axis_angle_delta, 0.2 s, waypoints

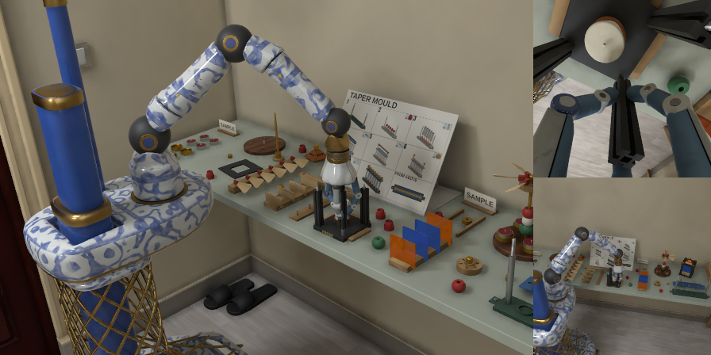R 390 -384 88, 1 -3 -100, 3 -100 3, 14, tips 0 -13 145, 13 7 146, -15 8 146. Base. Camera -662 -1449 891, 55 72 -42, 77 -63 -8

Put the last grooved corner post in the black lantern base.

position: 0.0 0.0 -2.0; rotation: -0.53 -0.84 -0.12 0.2; gripper: 0.0; thumb: 0.0 1.1 -0.5; index: -2.0 -0.8 -1.2; middle: 2.0 -0.7 -1.0
base: 0.0 0.0 0.0
